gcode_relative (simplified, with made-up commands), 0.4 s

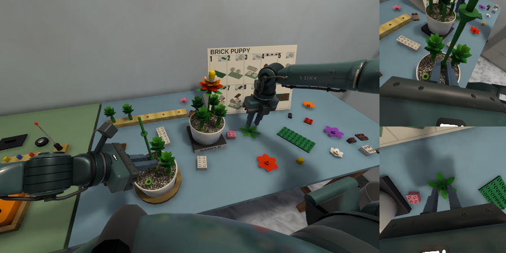R 467 -425 48, 0 0 -100, -16 -99 0, 24. L 367 -4 123, 27 -75 -61, -94 -35 1, 12. Base. Head -19 45. Camera 106 -27 497, 67 -23 -71, -33 -94 0

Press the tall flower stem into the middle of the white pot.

T2 G91 G1 X-0.1 Y0.4 Z-3.8 A0.0 B0.1 C-0.3 S0.3
